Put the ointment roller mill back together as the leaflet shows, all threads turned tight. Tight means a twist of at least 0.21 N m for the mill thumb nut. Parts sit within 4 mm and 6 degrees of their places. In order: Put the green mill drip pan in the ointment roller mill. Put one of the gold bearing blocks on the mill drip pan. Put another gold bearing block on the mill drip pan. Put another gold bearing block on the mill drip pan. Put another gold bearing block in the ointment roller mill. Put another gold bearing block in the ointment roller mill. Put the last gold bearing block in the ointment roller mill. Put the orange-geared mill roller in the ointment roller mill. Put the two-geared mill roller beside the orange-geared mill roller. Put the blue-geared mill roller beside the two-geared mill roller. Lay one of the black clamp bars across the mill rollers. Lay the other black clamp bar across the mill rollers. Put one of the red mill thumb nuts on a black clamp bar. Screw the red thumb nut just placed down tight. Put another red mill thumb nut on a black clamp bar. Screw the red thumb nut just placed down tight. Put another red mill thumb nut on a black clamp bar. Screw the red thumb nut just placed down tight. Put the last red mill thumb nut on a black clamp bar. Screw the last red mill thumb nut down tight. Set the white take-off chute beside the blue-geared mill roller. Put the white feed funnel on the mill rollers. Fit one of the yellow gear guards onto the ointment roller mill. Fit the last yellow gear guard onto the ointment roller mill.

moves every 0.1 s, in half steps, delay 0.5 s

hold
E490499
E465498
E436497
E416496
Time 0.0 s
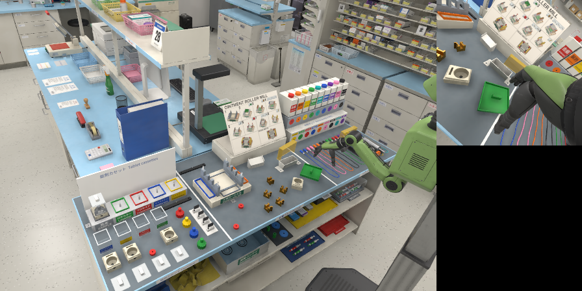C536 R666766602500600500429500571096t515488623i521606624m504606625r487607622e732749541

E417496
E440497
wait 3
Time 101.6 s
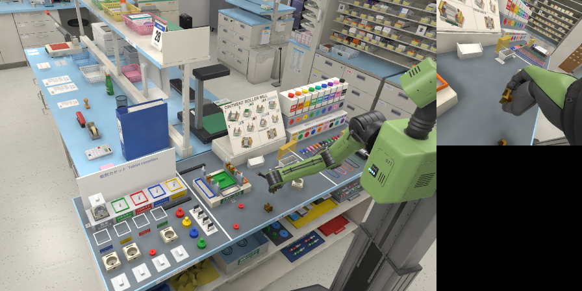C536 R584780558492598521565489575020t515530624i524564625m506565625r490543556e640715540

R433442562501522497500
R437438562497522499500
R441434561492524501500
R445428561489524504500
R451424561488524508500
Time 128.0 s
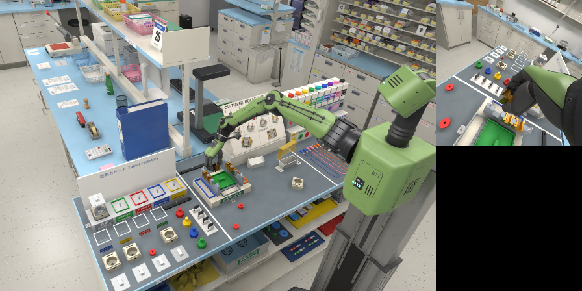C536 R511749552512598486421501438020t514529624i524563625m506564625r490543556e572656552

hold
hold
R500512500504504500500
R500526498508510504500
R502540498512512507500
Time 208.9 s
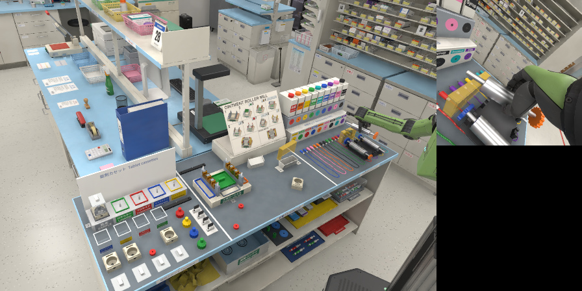C536 R746761681516598512568480571033t516524624i524572625m506572625r490543555e767708599

R477476497496482494500
R484482496496488494500t503541483
R491488496497494496500
hold
hold
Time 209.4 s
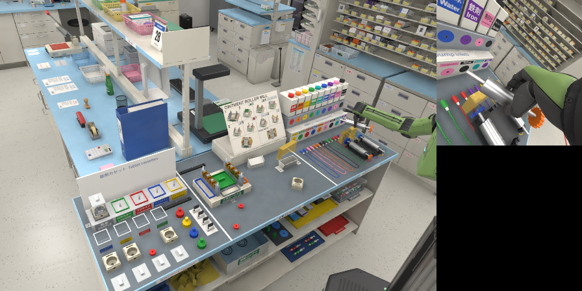C536 R735753683517598512551481584033t516524624i524572625m506572625r490543555e764707600

hold
hold
hold
hold
hold
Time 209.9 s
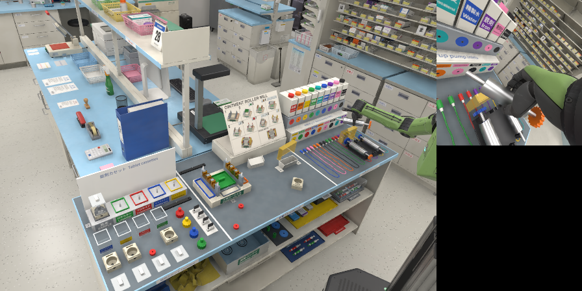C536 R733751683519598511544481588033t515524624i524572625m506572625r490543555e764707600

B501500502
B502500508
R497494496 B505500518
B508500529
B511500538
B514501546
R495496497 B516501554
B518501561
B520501566
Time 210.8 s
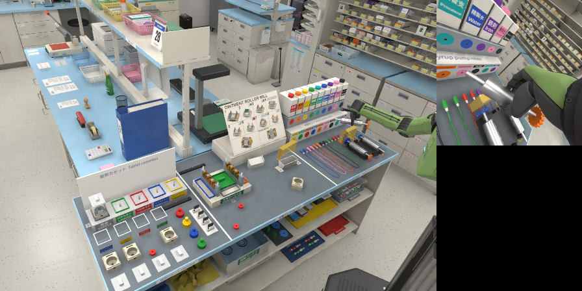C536 R725750683518598512541481589033t515524624i524572625m506572625r490543555e757707602

B522501572
B523502577
R496494496500498500500 B523502581
B524502581
B525502582
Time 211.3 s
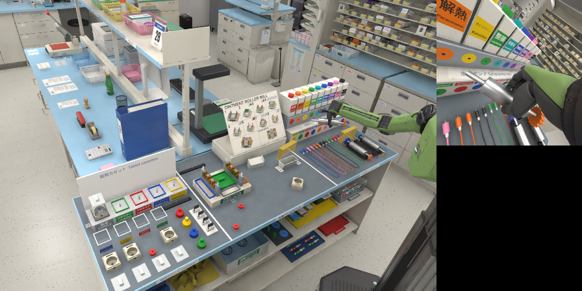C536 R680751679516598515523482596033t515524624i524572625m506572625r490543555e725707605

B525502582
B524502582
B523502579
B522502575
B521502570
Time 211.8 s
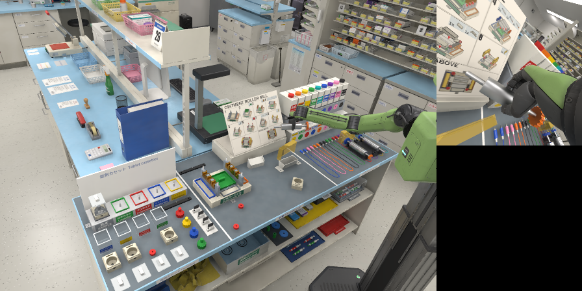C536 R616751656511598519493482598033t515524624i524572625m506572625r490543555e679707598

B519502564
R504494499 B517501557
B515501550
B513501543
R502494500 B511501535
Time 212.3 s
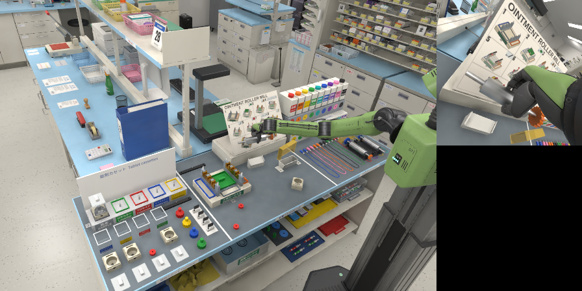C536 R565751619505598521468482593033t515524624i524572625m506572625r490543555e646707584

R502494500500500500500 B508501526
B505501517
R504494502
hold
hold
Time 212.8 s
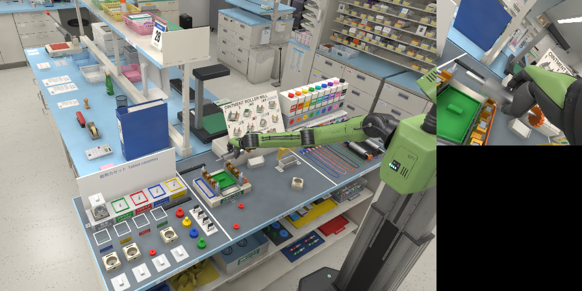C536 R532751581501598522448481584033t515524624i524572625m506572625r490543555e617707562

hold
R500496496
hold
hold
Rt505540483m500479491
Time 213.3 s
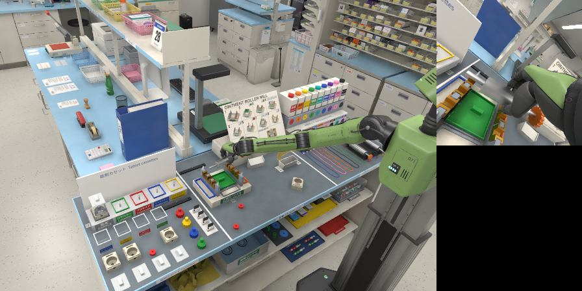C536 R527751573500597522445481581033t515524624i524572625m506572625r490543555e614707559

hold
hold
hold
R502490498 B500500500
R502478498e500484500
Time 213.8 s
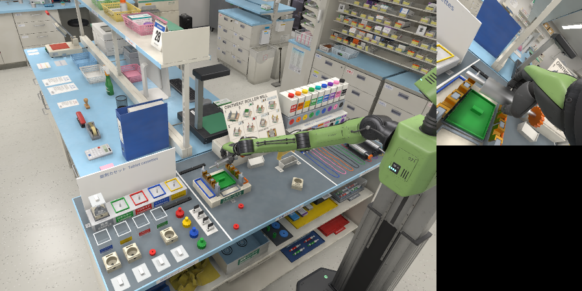C536 R527751573500597522445481581033t515524624i524572625m506572625r490543555e614707559

R502466500e500470500
R502466498e500468500
R504480498
R502492498
hold
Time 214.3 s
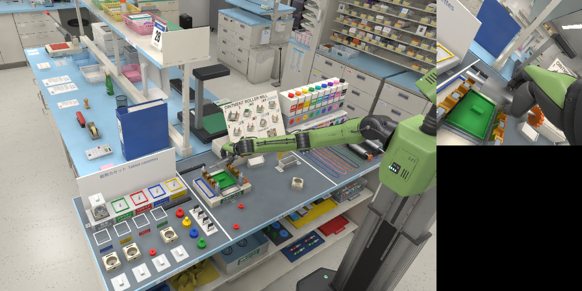C536 R527750573500597523445481581033t515524624i524571625m507572625r490543555e614706559

hold
hold
R490488503498502500500
R477484509496504502500
R463486518492504504500
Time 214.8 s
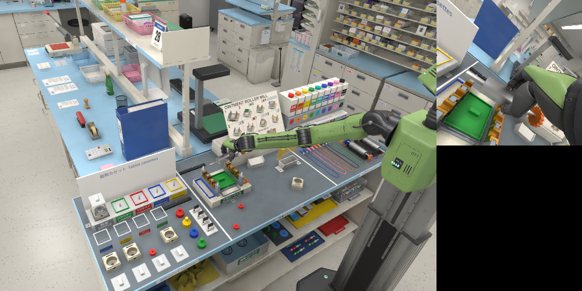C536 R527745573500597522445481581033t515524624i524571625m507572625r490543555e614702559

R457494525490504505500
R466510528492502504500
R480530527492500502500
R493546518494498502500
R500552506494498502500
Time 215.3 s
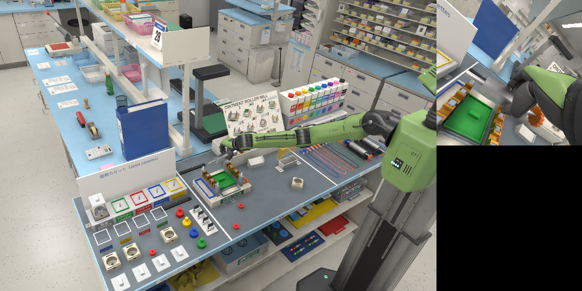C536 R524744575499598520447483583033t515524624i524571625m507572625r490543555e610700556

R504554500494496502500
R504550500494496502500
R502540500
R502526498496498502500
R502510498
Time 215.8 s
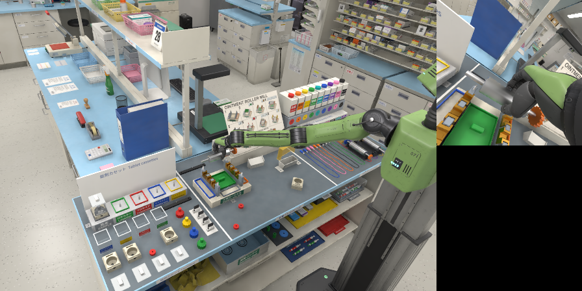C536 R517750581498599513448487584033t515524624i524571625m507572625r490543555e606698552

R502500498
hold
hold
hold
hold
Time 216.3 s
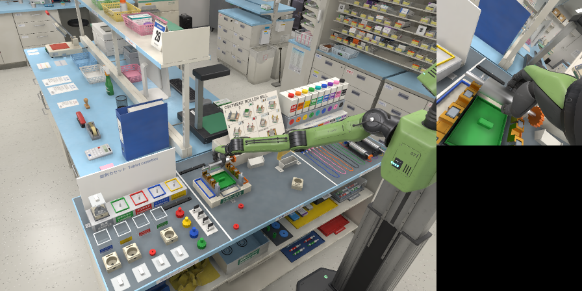C536 R517764581496600508446491584033t515524624i524571625m507572625r490543555e605700549

hold
R500494500
hold
hold
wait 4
R500498498
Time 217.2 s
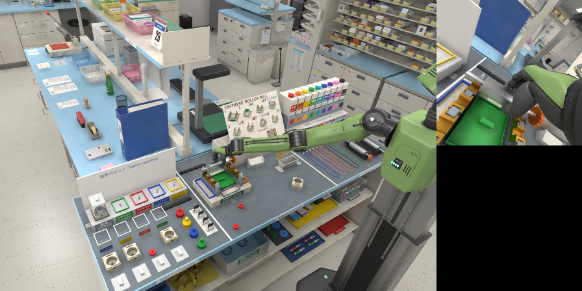C536 R517764581496600508446491583033t515524624i524571625m507572625r490543555e605700548

R500500498e498504500
R500502498e498508500
R502502498t506540483e498508500
R500500498e498506500
R502502498e498506498
R502504500e498508498
R500504500e498508498
R500504498e498510498
R500504498e498508498
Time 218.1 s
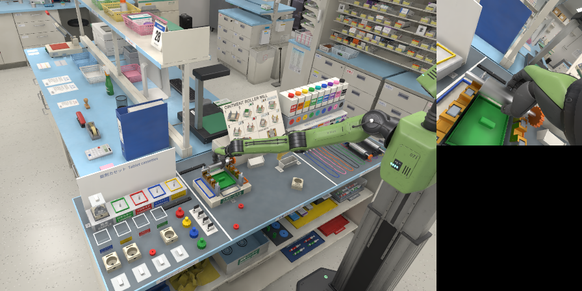C536 R517766581496600508446491583033t517523624i524572625m507571625r490543555e605702548

R502504498e500510498
R502506498e498510498
R500506498t503541483e498510498
R500506498e498510498
R500504498e498508498
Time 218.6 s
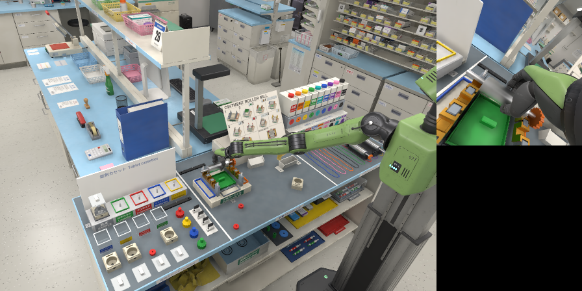C536 R517768581496600508446491583033t517523624i524572625m507571625r490543555e605704548

R502504500e500508500
R502504500e498508500
R502502498e498508498
R500502498e498506498
R500502498e498506498
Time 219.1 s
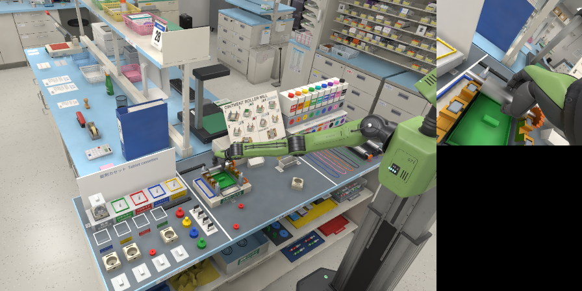C536 R517771581496600508446491583033t516523624i524571625m507571625r490543555e605707548

R502500500
R502498500
R502498500
hold
hold
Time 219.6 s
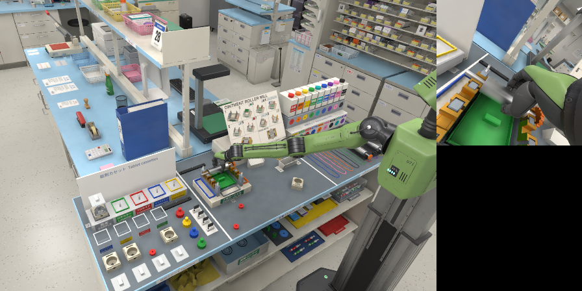C536 R517773581496600508446491583033t516523624i524571625m507571625r490543555e605709548

hold
R500500498t502526492i498487496m499487495
Rt500505499i500498499m500498499
Rt500499500i500501500m500501500
Rt500498500i500502500m500502500
Rt500497499i500503500m500503500
Rt500493499i500506500m500506500r500499502
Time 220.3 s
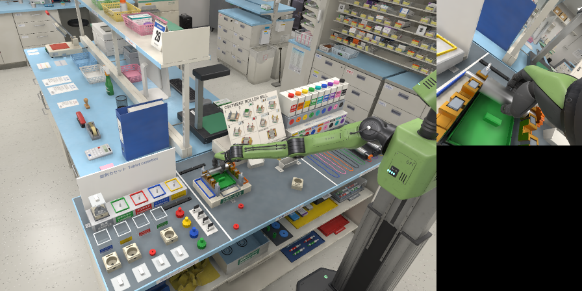C536 R517774581496600508445491583033t516523624i524571625m507571625r490543555e605709548

Rr500499505
R500500500t500497500i500501500m500501500r500498508
Rt500501500m499498500r500498506
Rr500499505
Rr500500503
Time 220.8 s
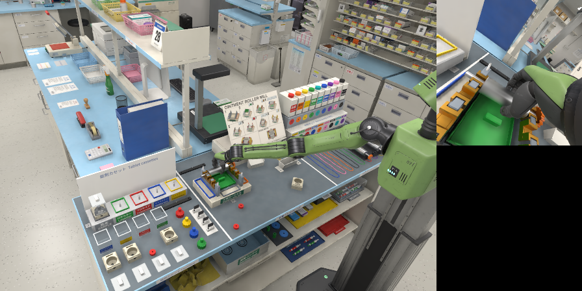C536 R517774581495600508445491583039t516520624i524574625m507574625r490543555e605709548

hold
hold
R500486498r500500501
R498468498504502500500
R498450500506504498500
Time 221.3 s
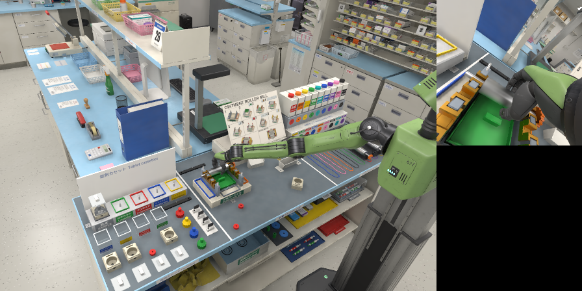C536 R517774581495600508445491583046t516516624i524577625m506576625r490540564e605709548

R502438500508506498500
R516434503510510499500
R535438508512516501500t499496500i500504500m500505500
R553450515514522503500
R569464520516528505500
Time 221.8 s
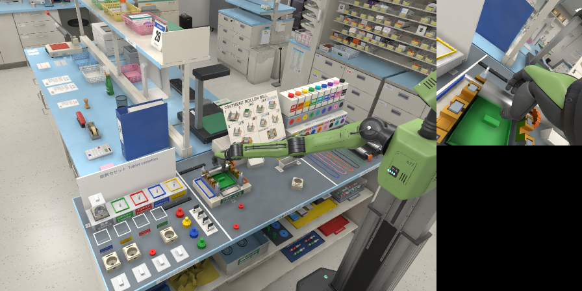C536 R517768581496599510447489584045t516516624i524577625m506576625r490540566e605709550

R578476523516530505500
R578484525516532505500
R576490528516532503500
R574494530516530503500
R570494530516530503500
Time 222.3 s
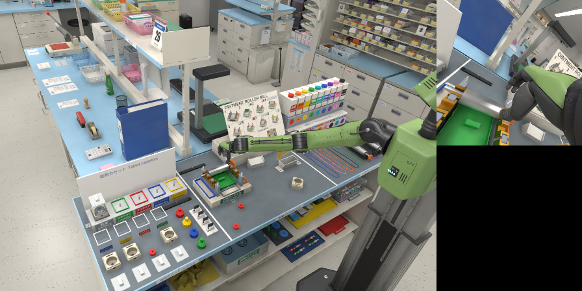C536 R525754583497598521459480589052t515513624i524580625m506580625r490540566e611708558

R566492528516530503500
R553490523514528503500
R541490516510522503500
R522494507506512502500
hold
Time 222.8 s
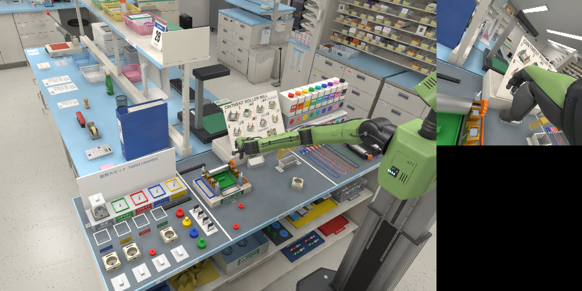C536 R547750592501593537488463592053t515513624i524581625m506581625r490540566e621707570

hold
hold
hold
R500500500
hold
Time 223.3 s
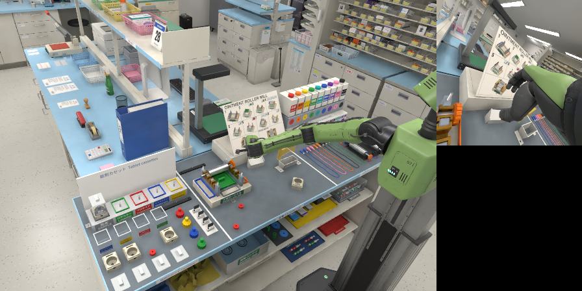C536 R556748596505590544503456590053t515513624i524581625m506581625r490540566e623706573

hold
R502500500 B500500498
B499500491
B497500482
R500500502500500500500 B496500471
R502500504 B495500462
B494500453
B493500446
R502500500 B492500439
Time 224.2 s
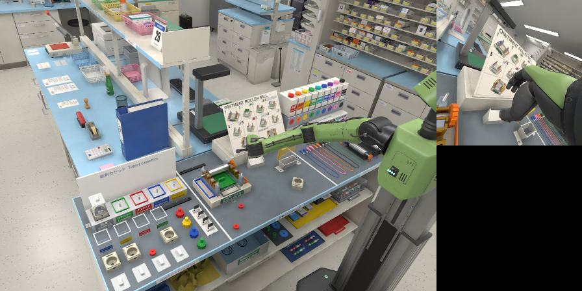C536 R559749599506590544505456590053t515513624i524581625m506581625r490540566e626706575

B491501432
B490501426
R503500501500502500500 B490501423
B489501421
B489501419
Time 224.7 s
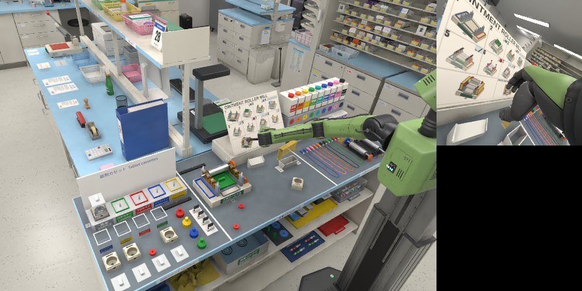C536 R584749625514590542521456587053t515513624i524581625m506581625r490540566e646706589

R501498497 B489501418
B489501418
B489501419
B490501422
B490501426
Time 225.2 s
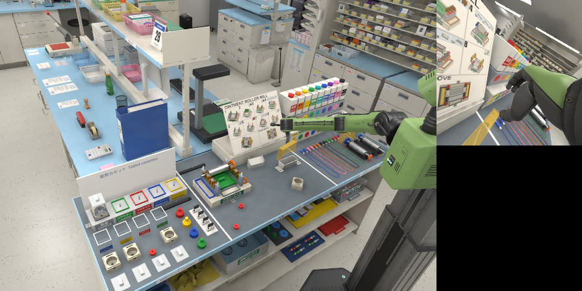C536 R634749655525590536546456577053t515513624i524581625m506581625r490540566e682706603

B491501431
B492501438
B493501445
B493501452
B495501461
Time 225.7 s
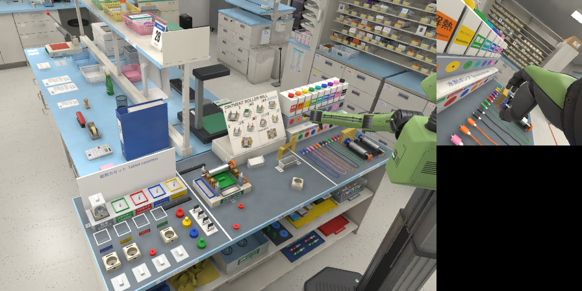C536 R691749670535590527566456561053t515513624i524581625m506581625r490540566e722706606

R498498499 B496500470
B497500479
R496498500 B499500488
R496498500500498500500
R496500500
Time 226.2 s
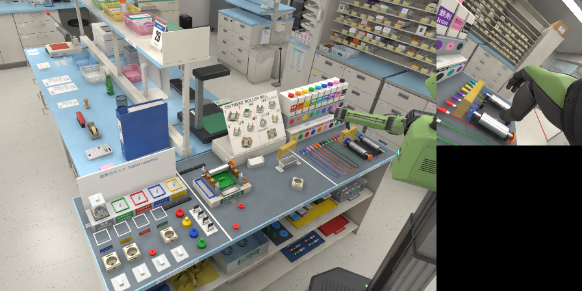C536 R731749670539590520577456546053t515513624i524581625m506581625r490540566e748706602

hold
hold
hold
R500504500
R498516499e500518500
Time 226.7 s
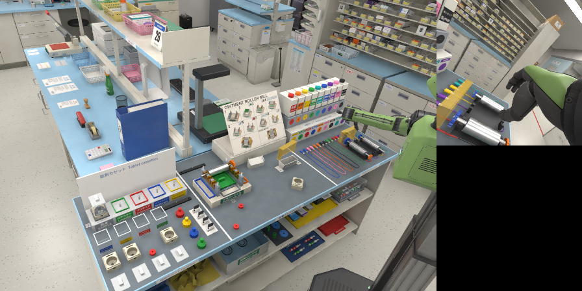C536 R738749670540590519578456544053t515513624i524581625m506581625r490540566e754706600

R498534499e500536500
R500548500e500546500
R499552502e498548499
R500550500e498548499
R498542499e500544500
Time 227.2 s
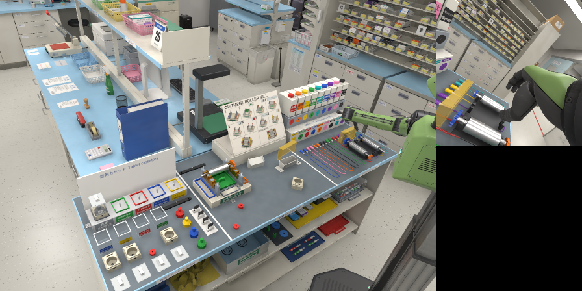C536 R738750670540590519578456544053t515513624i524581625m506581625r490540566e754707600

R498528499e501532503
hold
hold
hold
hold
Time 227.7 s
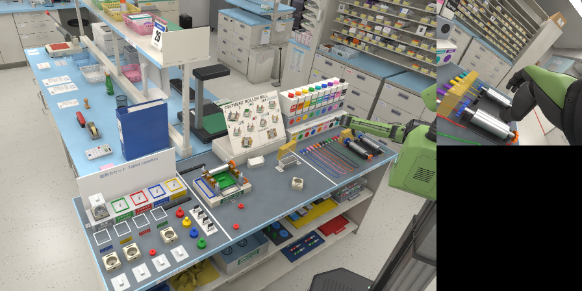C536 R738762670540590518578456544053t515513624i524581625m506581625r490540566e754717600

hold
hold
R500500500
hold
hold
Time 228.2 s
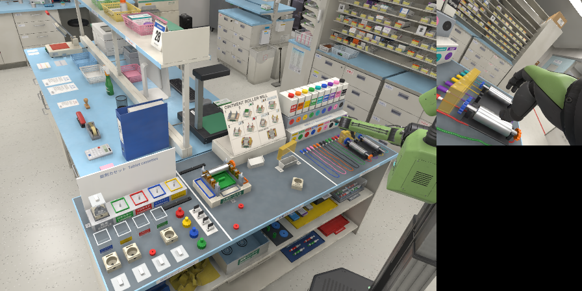C536 R738764670540590519578456544053t515513624i524581625m506581625r490540566e754722600

hold
R513510493501502498500
R524522488502504496500
R525542486503502499500
R520560488500500504500
R511570492498498508500
R505570498498498512500
R505566503498498512500
R511558506497498510500
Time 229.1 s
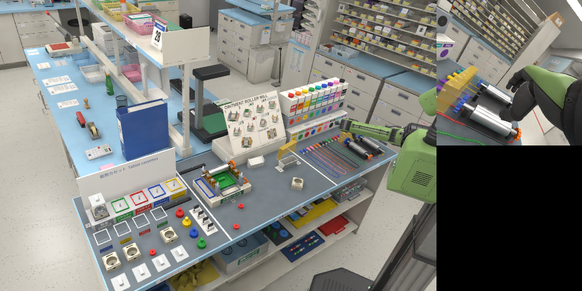C536 R742769668541589519578455542053t515513624i524581625m506581625r490540566e756723598

R511542506497498505500
R509528505498498504500
R504516502
hold
R500500500
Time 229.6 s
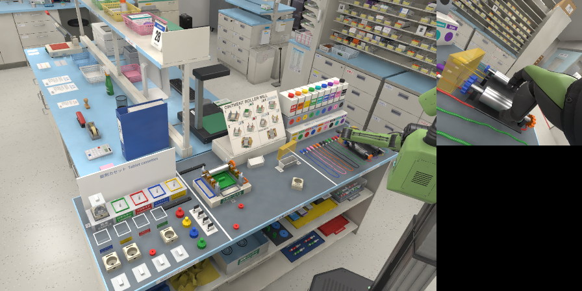C536 R745787668533593518581463544053t515513624i524581625m506581625r490540566e754729594

Rt500505500i500496500m500496500
Ri500495500
Rm500495500
Rt500504500i500496500m500496500
Ri500496500m500496500
Rt500503500i500496500m500496500
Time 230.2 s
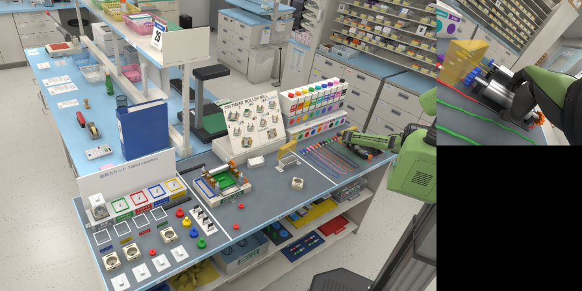C536 R746791668531594517582465545053t515513624i524581625m506581625r490540566e754730593

Rt500503500i500496500m500496500
Ri500496500m500496500
Rt500499500i499500500m500501500
Rt501515498i499493499m500494498r500500499
Rt503531491i498486496m500486495r500500497
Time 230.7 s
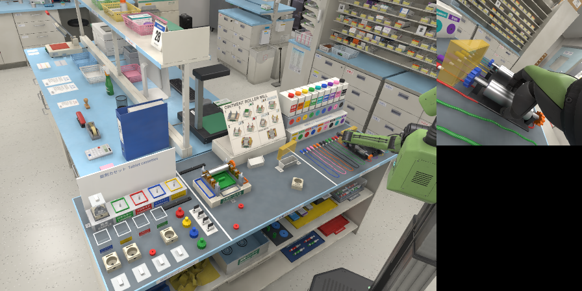C536 R746791668531594517582465545041t515519624i524574625m506575625r490540566e754730594

Rt504541484i498479494m499480492
Rr500500497
Rt504540483i498477493m499479492r500500497
hold
Rr500500497
Rr500500497
R500498500
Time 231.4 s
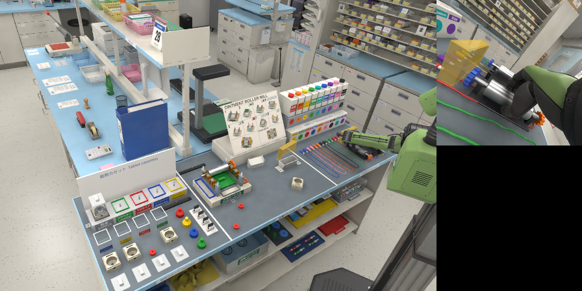C536 R746791668531594517582465545034t515523624i524571625m506571625r490541564e754730594

R500492500501500498500r500501497
R500482500502500496500
R498468499503500495500
R496456498502502492500t505542482i497479493r500501499
R495442497503502490500
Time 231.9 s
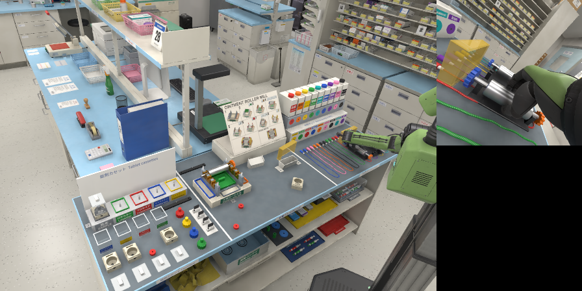C536 R746791668531594517582465545033t515523624i525571625m506571625r490541559e754730594

R496434500504502488500
R498434499504504488500
R498438499503504490500
R493442501504498493500
R490448506506492494500
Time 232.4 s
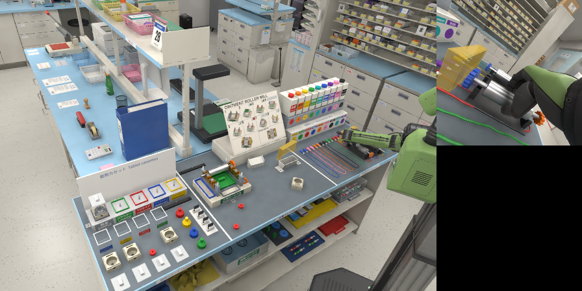C536 R746785668535592518580460544033t515522624i525570625m506570625r490542556e756727595

R487458507505488496500
R486466506505484496500
R486470506505480496500
R483470507505478496500
R480468508506480497500
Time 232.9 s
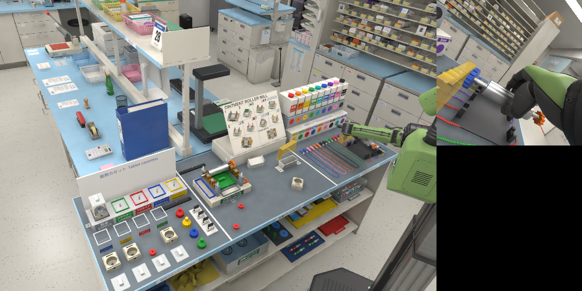C536 R745770669543588520577452542033t515522624i524570625m506570625r490542556e757722598

R479466509506480497500
R475464514506480497500
R471464512505480498500
R468460513507480499500
R468458513509482500500
